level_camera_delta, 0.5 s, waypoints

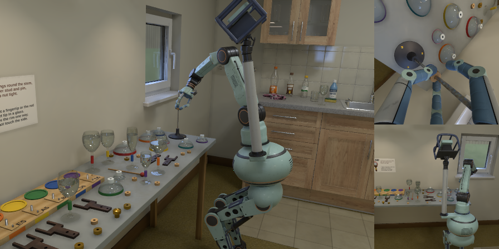R -33 405 2058, -40 82 -40, -90 -43 2, 28, tips 0 -8 146, 25 14 147, -25 15 147. Base. Camera 611, 1 24 97, 100 -4 0

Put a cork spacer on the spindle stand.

R500568500500500500486t500503498i500500500m508494497 B500500500
